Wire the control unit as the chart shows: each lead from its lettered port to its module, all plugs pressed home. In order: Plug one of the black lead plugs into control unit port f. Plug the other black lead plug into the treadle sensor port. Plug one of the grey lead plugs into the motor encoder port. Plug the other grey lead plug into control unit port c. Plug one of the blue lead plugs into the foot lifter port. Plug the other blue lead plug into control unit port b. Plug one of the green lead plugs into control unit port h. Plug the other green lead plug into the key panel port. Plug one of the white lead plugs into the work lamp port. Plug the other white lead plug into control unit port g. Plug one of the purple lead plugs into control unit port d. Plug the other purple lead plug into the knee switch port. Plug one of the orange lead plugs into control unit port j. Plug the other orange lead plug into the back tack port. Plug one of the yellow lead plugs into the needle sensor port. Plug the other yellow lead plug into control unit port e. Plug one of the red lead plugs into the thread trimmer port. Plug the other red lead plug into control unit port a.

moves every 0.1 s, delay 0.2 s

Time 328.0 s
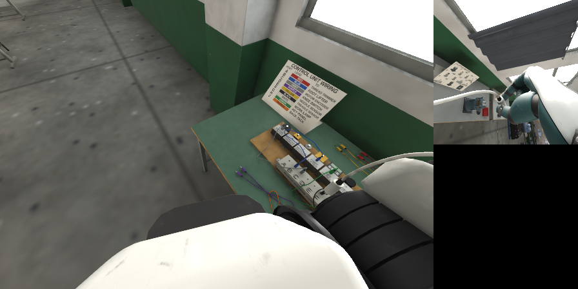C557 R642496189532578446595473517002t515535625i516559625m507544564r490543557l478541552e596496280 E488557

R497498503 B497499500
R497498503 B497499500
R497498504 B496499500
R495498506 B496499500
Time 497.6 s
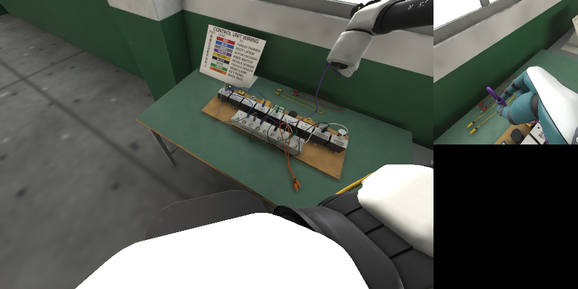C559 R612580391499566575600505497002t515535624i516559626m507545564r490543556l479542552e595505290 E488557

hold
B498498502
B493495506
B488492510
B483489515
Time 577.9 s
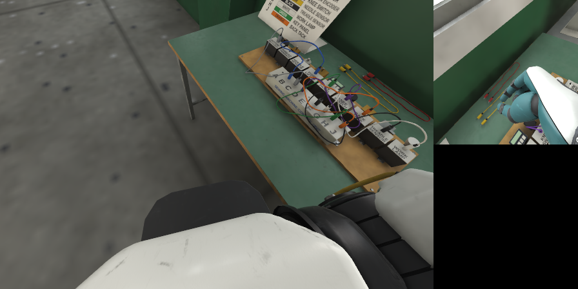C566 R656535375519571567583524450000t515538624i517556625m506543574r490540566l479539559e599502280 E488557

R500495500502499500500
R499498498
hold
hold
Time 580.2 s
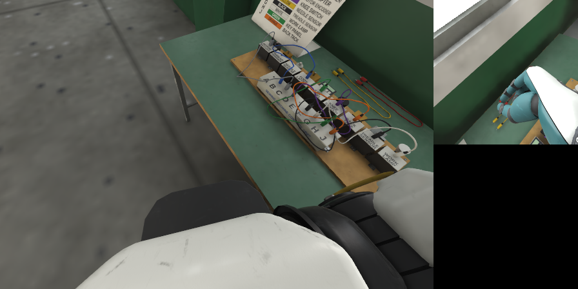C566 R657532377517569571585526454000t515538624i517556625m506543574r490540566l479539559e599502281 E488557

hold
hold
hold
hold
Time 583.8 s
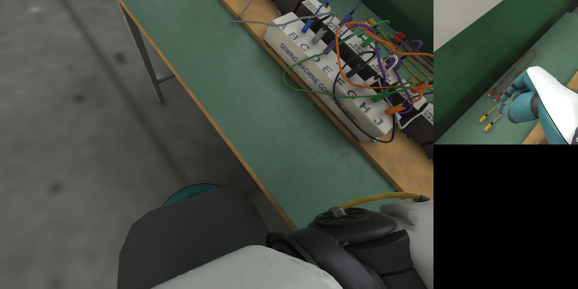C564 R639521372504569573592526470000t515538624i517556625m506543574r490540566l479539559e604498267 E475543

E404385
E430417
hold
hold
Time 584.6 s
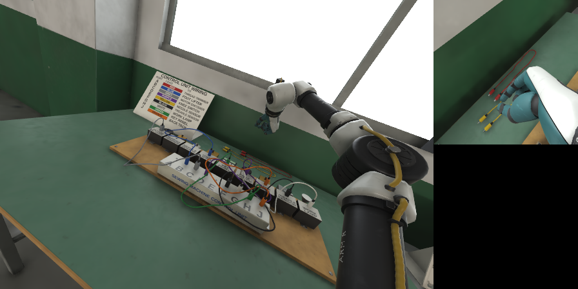C524 R565535413471569567595526514000t515538624i517556625m506543574r490540566l479539559e580512303 E448510

hold
R498504505500496499500
R496511512500492498500
R495519521500489498500
R495523526500486497500
R496530529501484496500
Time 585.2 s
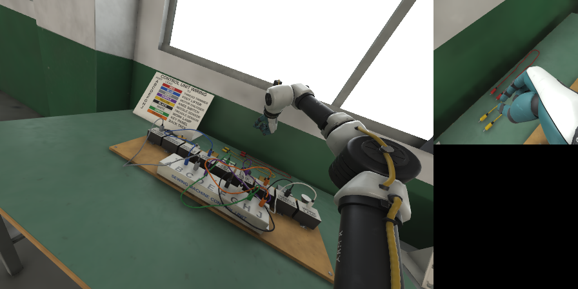C524 R564538417468570564595525520000t515538624i517556625m506543574r490540566l479539559e579515306 E448510

R496535529502483495500
R492536523502482496500
R487534517502481496500
R486530512502482496500
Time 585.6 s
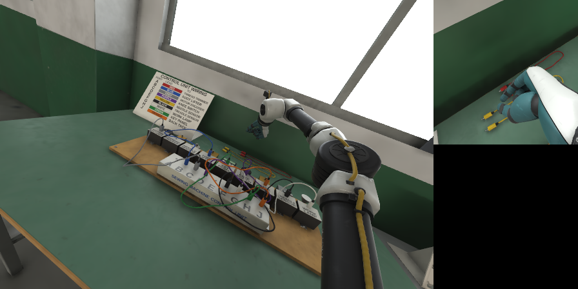C524 R562552428459572556589519541000t515538624i517556625m506543574r490540566l479539559e574523313 E448510

R488527511504482495500
R493526511506484494500
R497529511507485493500
R500530509506489493500
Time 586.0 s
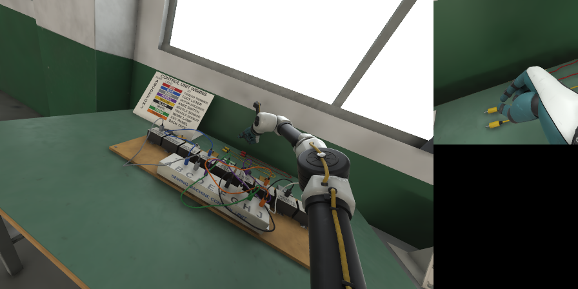C524 R556566435450573546576511565000t515538624i517556625m506543574r490540566l479539559e573530316 E448510

R502530506505493495500
R502526502503497497500
R502520498502499499500
R500509496
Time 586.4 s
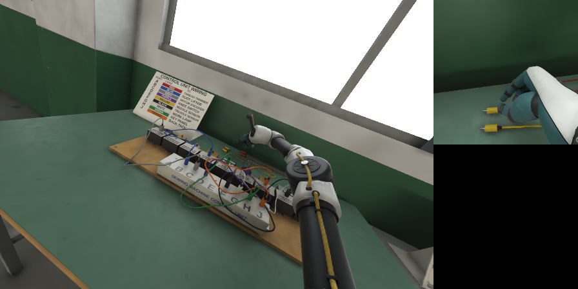C524 R557579439451574545568501573000t515538624i517556625m506543574r490540566l479539559e573538319 E448510

hold
hold
hold
hold
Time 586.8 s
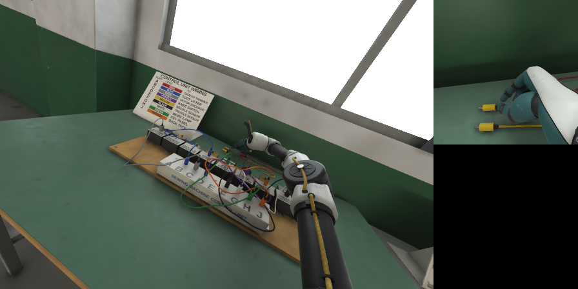C524 R557582439451574546568500573000t515538624i517556625m506543574r490540566l479539559e574539319 E448510

hold
hold
R500497495
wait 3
Rt500486500i498513500
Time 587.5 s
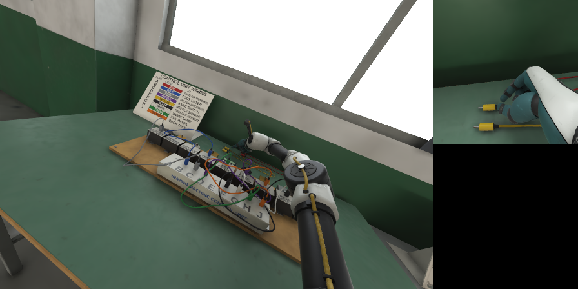C524 R557581439451574546568500573000t515538624i517556625m506543574r490540566l479539559e574539319 E448510

hold
Rt500489500
hold
hold
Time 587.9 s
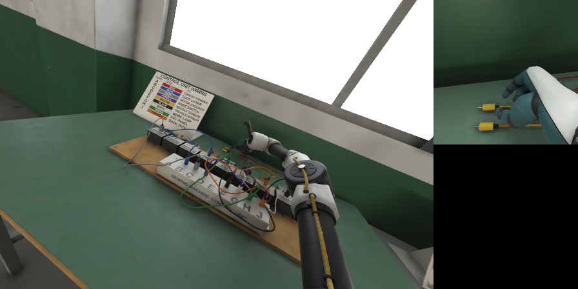C524 R557581439451574546568500573015t515526624i515568625m506543574r490540566l479539559e574539319 E448510

hold
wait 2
R498498498500501499500
R495499502500503499500
R492501506500504500500
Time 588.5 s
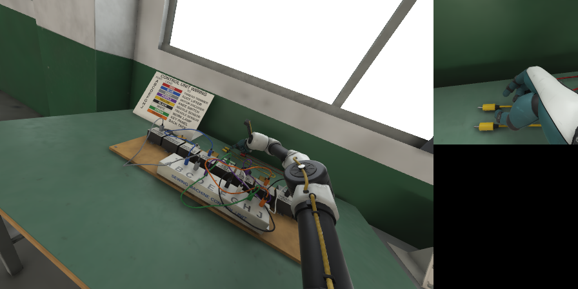C524 R557582439451574546568500573016t515525624i515569625m506543574r490540566l479539559e573539319 E448510

R490502509500506500500
R491504510500507500500
R490504509501507500500
R492506506501505500500
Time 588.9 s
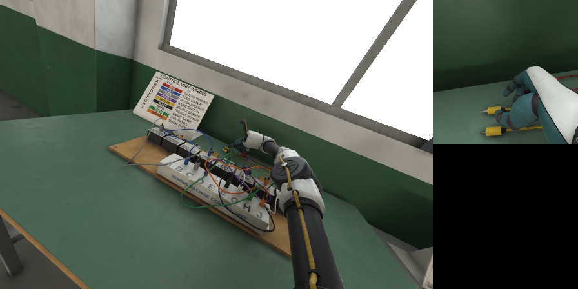C524 R553584445455575550574500567016t515525624i515569625m506543574r490540566l479539559e564542323 E448510

R494506502
R498506498500501500500
R500505497
R500502496
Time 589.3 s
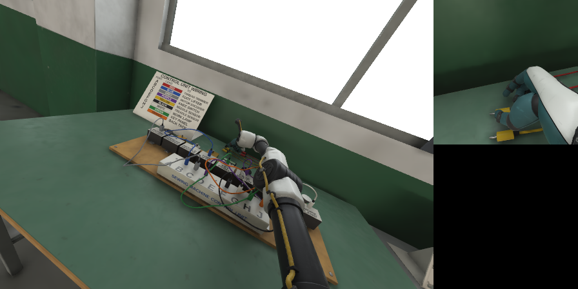C524 R551587447457574551577500564016t515525624i515569625m506543574r490540566l479539559e559548325 E448510

hold
hold
Rt498500500
hold
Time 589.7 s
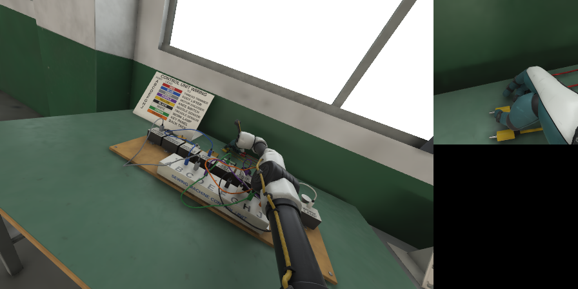C524 R551588447457574552577500564016t516525624i515569625m506543574r490540566l479539559e558549325 E448510

hold
R499500496
R499501497
R501500497
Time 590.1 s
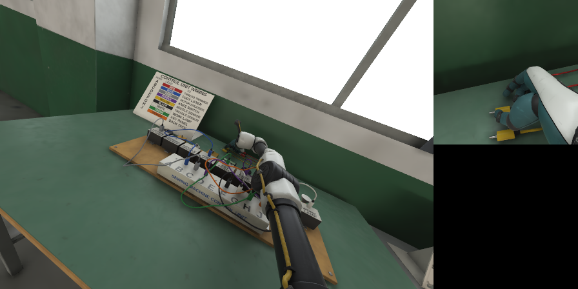C524 R551588447457574552577500564016t516525624i515569625m506543574r490540566l479539559e558549325 E448510

R504501496t498499500
R502501498
R499501499t497500500
R496501498t496501500
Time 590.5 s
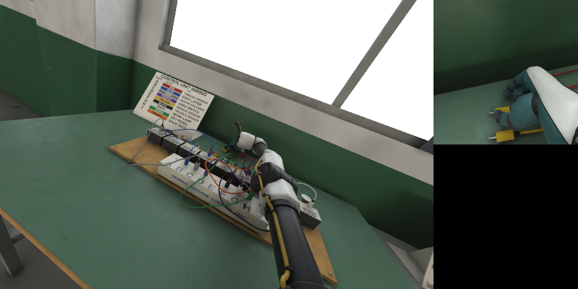C524 R552588448457574552577500564018t517523624i515569625m506543574r490540566l479539559e558552326 E448510

Rt496501500
Rt497501500
hold
hold
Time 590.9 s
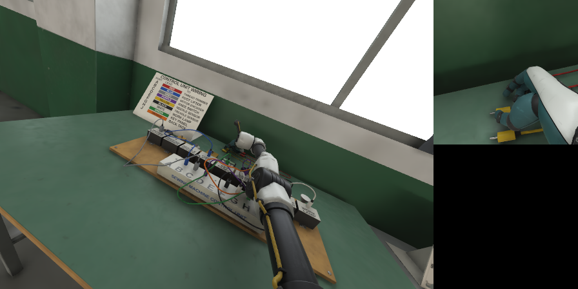C524 R551588449457574552577500564017t515525624i515569625m506543574r490540566l479539559e556556327 E448510

Re498513500
hold
R500500499500500500500
Rt499501500
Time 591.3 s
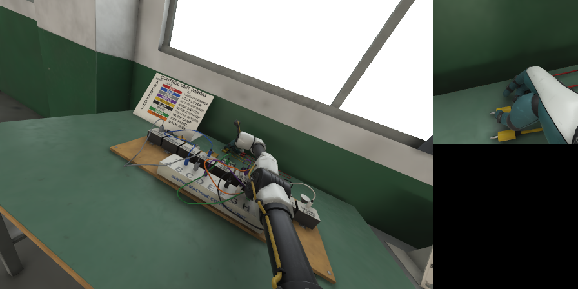C524 R551588449457574552577500564017t514525624i515569625m506543574r490540566l479539559e556556327 E448510

Rt500501500
hold
hold
R501498499t501500500
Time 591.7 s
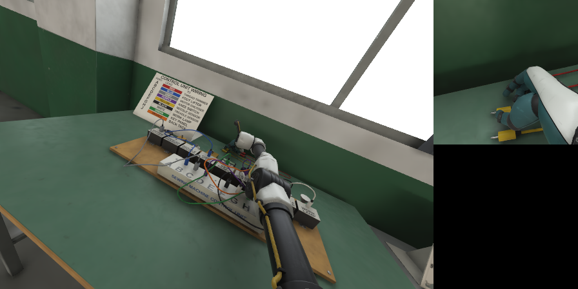C524 R551587449457574552577500564016t513525624i515569625m506543574r490540566l479539559e556556327 E448510

R503495497500501500500e503485500
R502493496e505475498
R499488493
R498490491500499500500
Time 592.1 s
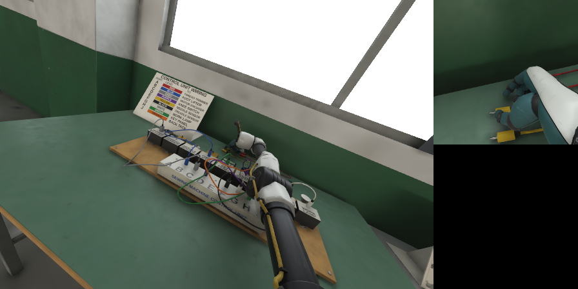C524 R551587448457574552577500563016t515525624i515569625m506543574r490540566l479539559e557551325 E448510

hold
hold
hold
R500501493t500502500i500498500
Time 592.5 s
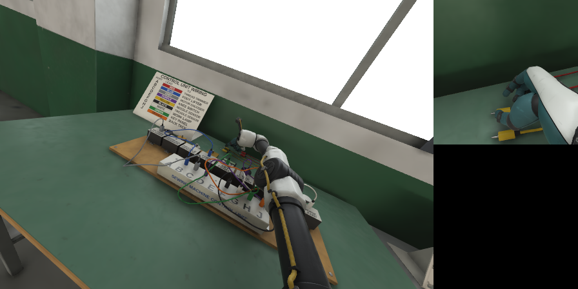C524 R551585447456574552577500564016t515525624i515569625m506543574r490540566l479539559e559546325 E448510

R499504490500500499500t501505499i501497499
R499507489t500502500i500498500
R499508491t500505499i500496499m500500499r500500499
R500507494t501510498i501491498m500500497r500500497l500500498
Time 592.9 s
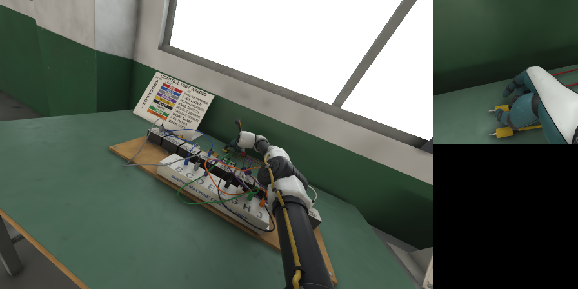C524 R551587445457574552577500564012t515528624i516567625m506543574r490540566l479539559e561543324 E448510

R500504496t500501500i500500501m500500501r500500501l501500500
R500502496t500495501r500500501l500500501
Ri499505502m500500502
Ri499502500
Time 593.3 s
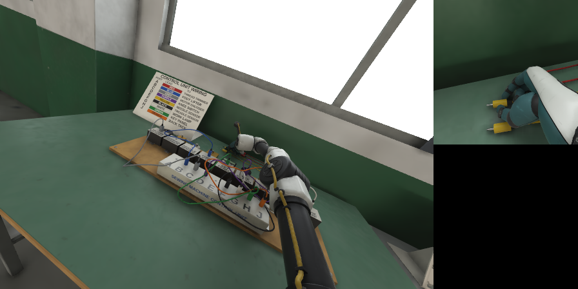C524 R551589445457574552577500564009t516530624i516565625m506543574r490540566l479539559e561543324 E448510

Rt499496501i499502500
hold
hold
Rt498497500
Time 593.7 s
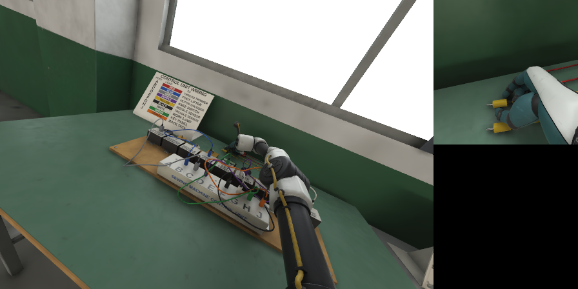C524 R551589445457574552577500564012t516527625i515566625m506543574r490540566l478539560e561543324 E448510

hold
Rt498503500i500498500
Rt499505500i500496500
R500500497i500495500
Rt499506500i500495500
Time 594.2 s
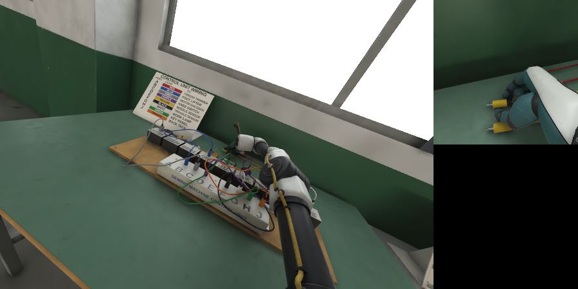C524 R551589445457574552577500564011t516528625i515565625m506543574r490540566l478539560e561543324 E448510

Rt499505500i501495500
Rt499505500i501495500
Ri501494500
Rt499506498i501494498m500500499l500500499
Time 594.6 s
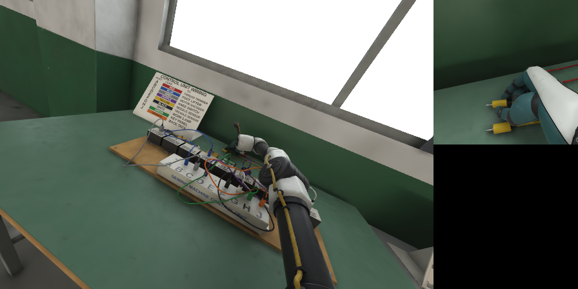C524 R551589445457574552577500564004t517532625i516560626m506543574r490540566l478539560e561544324 E448510

Rt499512496i501489496m500500497r500500497l501500497
Rt500518493i502484493
Rm500500497r500500497l501501497
R500500496t500518494i503485494m500500497r500500497l501500497
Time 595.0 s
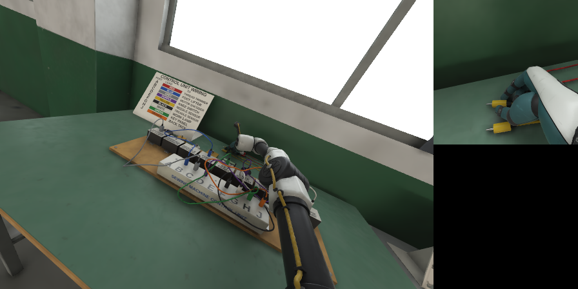C524 R551590445457574552577500564002t517534625i516558625m506543572r490540564l479539557e561544324 E448510

Rm500500497l500500498
Rm500500497r500500497l500500498
hold
R500498497m500500497r500501497l500501498
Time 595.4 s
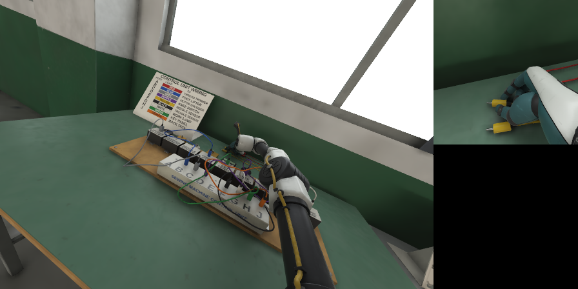C524 R551590445457574552577500564001t517535624i517558625m507544569r490540561l479539555e561544324 E448510

hold
R499497496m500500497r500501498l500501498
R499493495500500499500
R497484495499499498500t499513496i501488496m500501498r500501498
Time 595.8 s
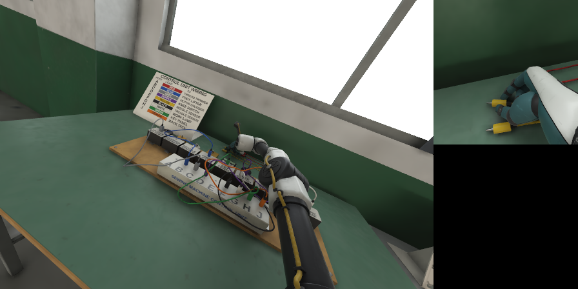C524 R551590445457574552577500564001t517535624i517558625m507544566r490541558l479540552e561544324 E448510

R494474493498497496500t499508498i500493498m500501498l500501499
R489470488496493492500r499502499
R487471484494491489500
R486476481493489486500m500500501l500500501
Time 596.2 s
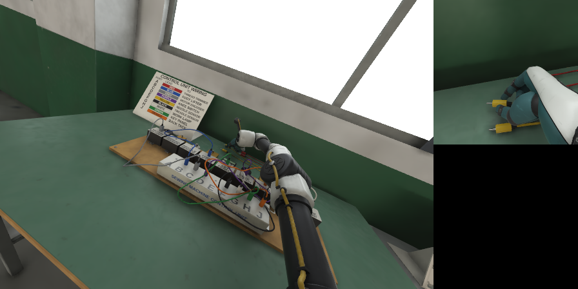C524 R549582443459578547574498567003t516534625i516559626m507545563r490542556l478542551e561539323 E448510

R487480480493489485500
R488483480493489484500
R490482479494489484500
R492481478494489484500
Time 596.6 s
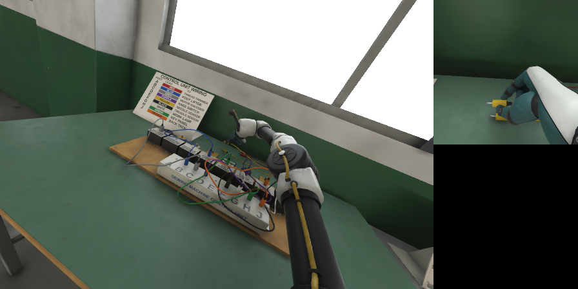C524 R544574435472591532560490580003t516534625i516559626m507545564r490543556l478542552e560531321 E448510

R493477476495489483500
R493473473495490482500
R490467468496490482500t500509497i501492497r500500501l501500500
R486462463496489483500t501511497i502490497
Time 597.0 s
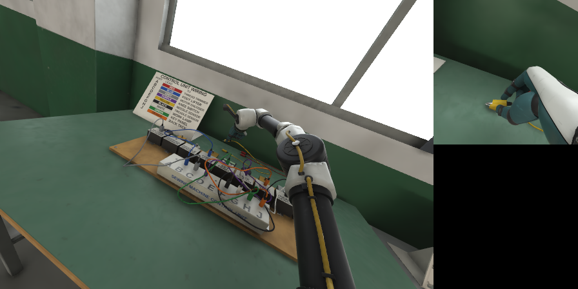C524 R541567427488596523546485587003t516534625i516559626m507545564r490543556l478542552e561522317 E448510

R484461459497489484500t501513496i502488496m500500499r500500499
R484464459497489484500t500514495i502487495l500500499
R486467461497490484500t500515495i502485495
R490472466497491486500t501517494i503484494
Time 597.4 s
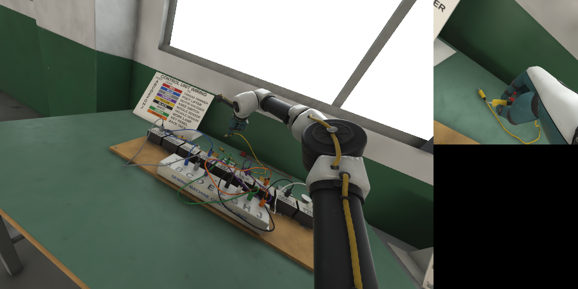C524 R536552412507598519528480594002t517535625i516558625m507545563r490543556l478542552e564509309 E448510

R494477471498493488500
R497482477498495491500t500515495i502486495
R498487484499497494500t500510497i501490497
R499492491t500508498i501493498
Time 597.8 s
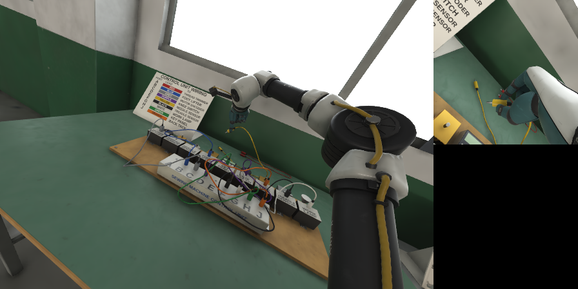C524 R534543401522596518515479597002t517535625i516558625m507545563r490543556l478542551e566502303 E448510

Rr500500501
Rm500500501l501500501
hold
hold
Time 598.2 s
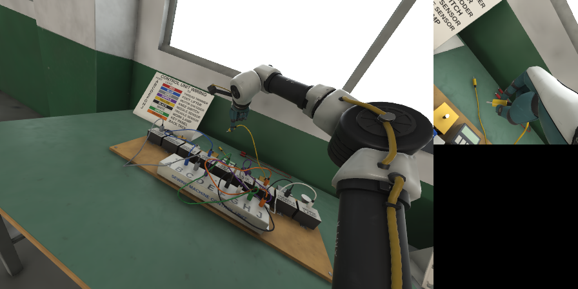C524 R533542399524595518513479597002t517534625i516559626m507545563r490543557l478542551e566501301 E448510

hold
R500498499
R500498501
hold
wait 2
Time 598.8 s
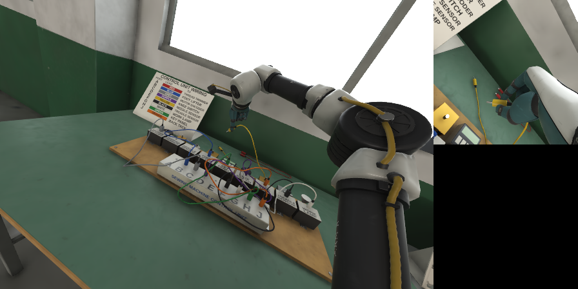C524 R533542400524595518513479597002t517534625i516559626m507545564r490543557l478542552e565501302 E448510

hold
B501501500
B506504500
B514509500
R498499498500500499500 B523515500
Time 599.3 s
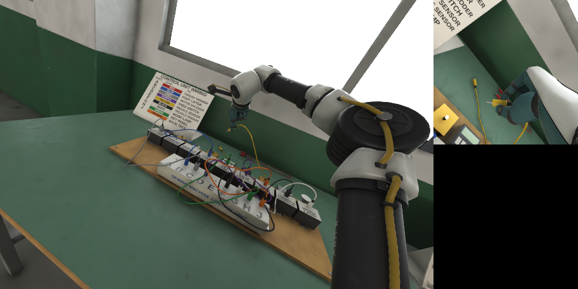C524 R533542400524595518513479597002t517534625i516559626m507545564r490543557l478542552e565501302 E448510

B532521501
B538526501
B543529500
B546531500
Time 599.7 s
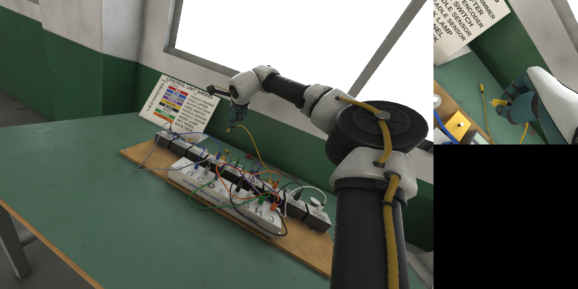C524 R533542400525595517513479597002t517534625i516559626m507545564r490543557l478542552e567501301 E448510

B546531500
R501498499 B544530501
B541527500
B535523501
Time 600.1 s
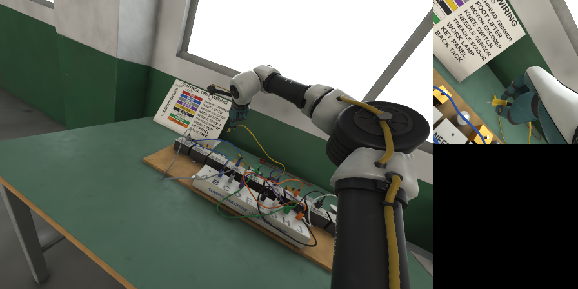C524 R533542400525595517513479597002t517534625i516559626m507545564r490543557l478542552e566501302 E448510

B529519500
B520513500
B510507500
hold
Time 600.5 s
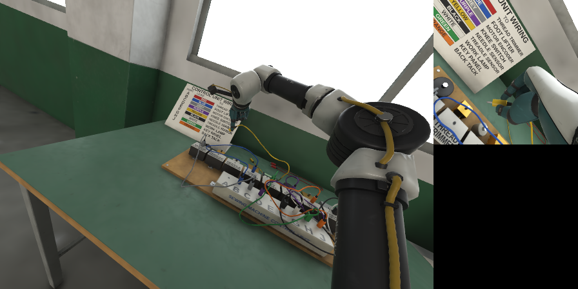C524 R534542400525595517513479597002t517534625i516559626m507545564r490543557l478542552e567501301 E448510

hold
hold
hold
hold
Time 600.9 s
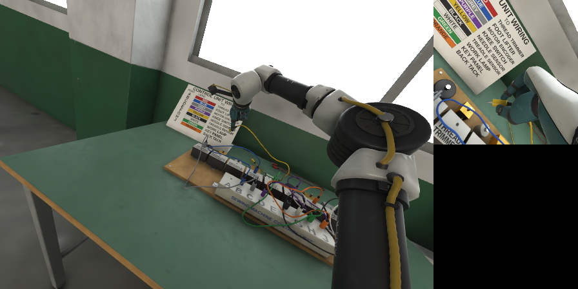C524 R533542400525595518513479597002t517534625i516559626m507545564r490543557l478542552e565501302 E448510

hold
hold
hold
hold
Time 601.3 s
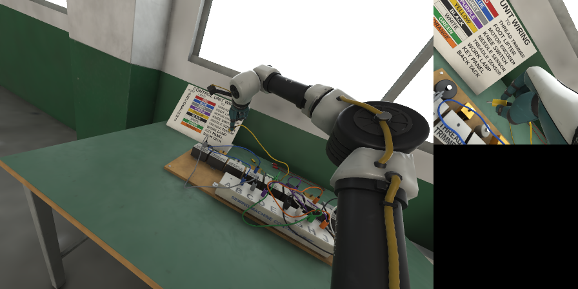C524 R533542400525595517513479597002t517534625i516559626m507545564r490543557l478542552e565501302 E448510

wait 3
R502500494500500497500
R504503488500499493500
R508506482500498489500
R512507478500497486500
